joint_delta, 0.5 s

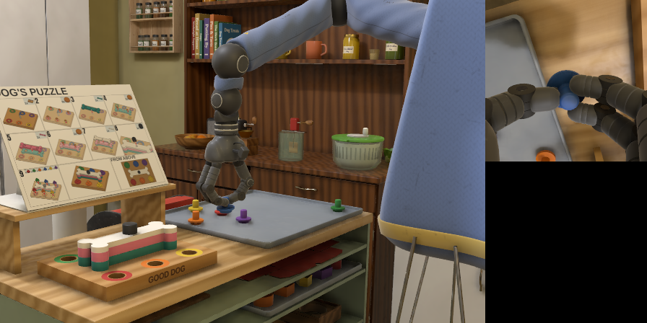R joints 109 26 -118 114 -67 7 106, 676 -75 993, 0 -1 -100, 35 94 -1, 7, tips 0 -17 158, 15 13 160, -15 13 160. Torso joints 767. Base. Camera -245 1116 1338, 58 -80 -15, -81 -59 1

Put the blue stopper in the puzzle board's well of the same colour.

R494382513372506552363493t500505497i500494497m500494497 B500500500
